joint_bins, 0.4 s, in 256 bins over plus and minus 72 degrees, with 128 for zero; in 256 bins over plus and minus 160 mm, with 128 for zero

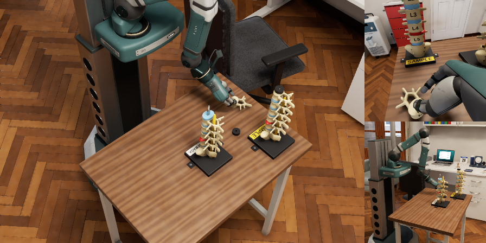R joints -20 47 143 -56 65, 436 175 817, 19 65 -74, 87 -46 -18, 9, tips 15 30 124, 15 64 126, 7 44 74. Torso joints 649. Base. Camera 1212 -778 2183, -47 42 -78, 66 75 0

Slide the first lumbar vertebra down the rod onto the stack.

128 136 130 111 141 22 128 128 128 128 128 128 128 128 128 128 128 128 128
